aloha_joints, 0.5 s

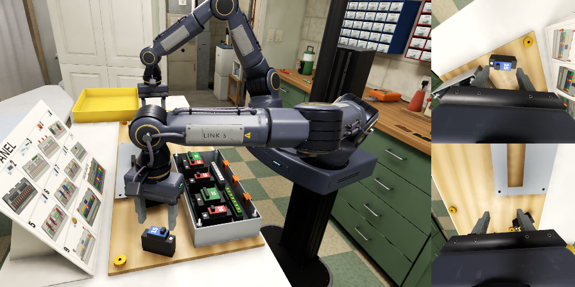R joints -17 36 -49 93 11 54 72, 469 -364 134, 0 1 -100, 98 -22 -1, 60. L joints 16 72 59 47 -74 90 -110, 654 187 107, -1 0 -100, 71 -70 -1, 60. Torso joints 576. Base. Camera 792 627 532, -47 -75 -45, -86 51 6
[0.272, 1.260, 1.022, 0.818, -1.283, 1.570, -1.917, 0.55, -0.296, 0.626, -0.862, 1.621, 0.189, 0.940, 1.261, 0.55, 0.576, 0.000, 0.000, 0.000]

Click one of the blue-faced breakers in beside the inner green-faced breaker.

[0.276, 1.258, 1.023, 0.823, -1.284, 1.565, -1.912, 0.55, 0.100, 0.695, -0.792, 1.312, 0.246, 1.069, 0.983, 0.55, 0.576, 0.000, 0.000, 0.000]
